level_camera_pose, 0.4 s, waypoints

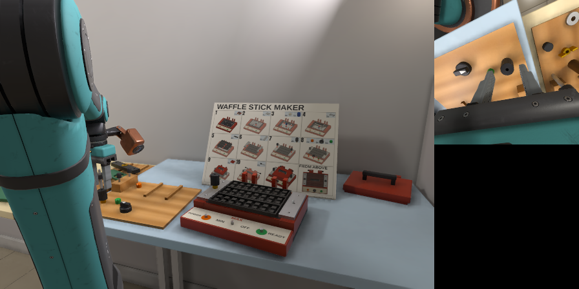R -360 304 771, 0 100 0, -88 0 48, 46. Camera 368, -1 24 97, 100 2 0
R410576443500600500412500548046

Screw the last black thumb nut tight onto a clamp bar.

R410583443500600500414500551046
